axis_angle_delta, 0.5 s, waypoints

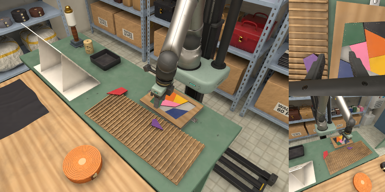R 476 150 835, 3 -11 -99, -98 -20 0, 48. Base. Camera 959 546 1481, -50 -51 -70, -70 71 -2

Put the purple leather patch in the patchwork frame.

position: 6.4 2.7 -0.1; rotation: 0.71 -0.03 -0.71 41.0; gripper: 4.9
base: 0.0 0.0 0.0
